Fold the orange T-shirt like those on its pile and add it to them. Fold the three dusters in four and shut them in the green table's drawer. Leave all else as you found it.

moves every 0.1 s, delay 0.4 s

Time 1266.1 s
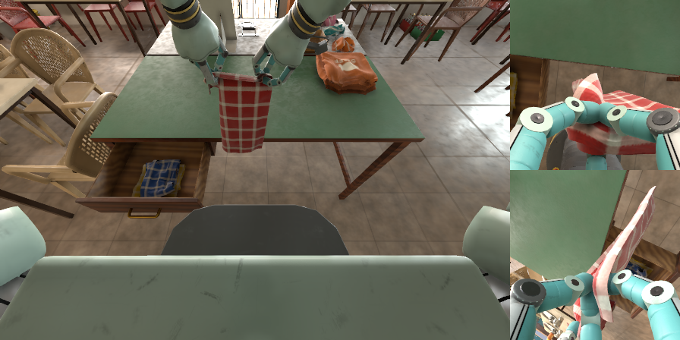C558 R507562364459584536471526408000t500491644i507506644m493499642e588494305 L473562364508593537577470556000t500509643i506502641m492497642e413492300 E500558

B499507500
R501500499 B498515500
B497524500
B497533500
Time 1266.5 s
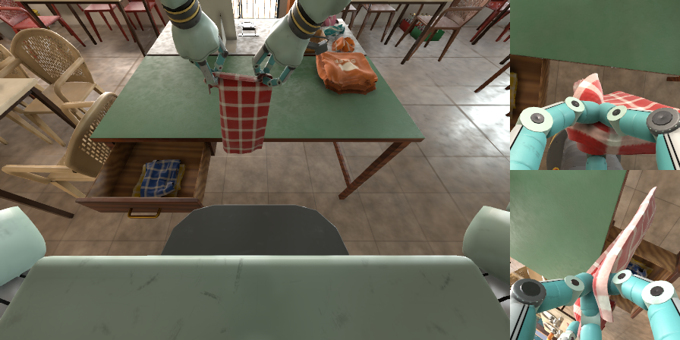C558 R507562364459584536471526408000t500491644i507506644m493499642e588494305 L473562364508593537577470556000t500509643i506502641m492497642e413492300 E500558

B496541500
B495548500
B494554500
B494559500
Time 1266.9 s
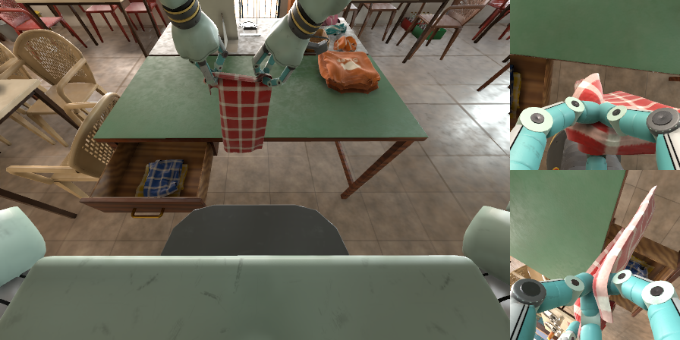C558 R506563364459584536471526408000t500491644i507506644m494499642e583494305 L473562364508593537577471556000t500509643i506502641m492497642e409492300 E500558

B493563500
B493566500
B493567500
B493568500
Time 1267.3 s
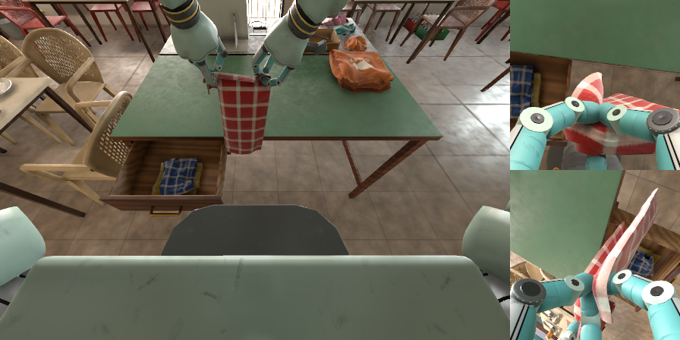C558 R506563364459584536471526408000t500491644i507506644m494499642e587494305 L473563364508593537577471556000t500509643i506502641m492497642e412492300 E500558

B493568500
B493566500
B493563500
B493560500
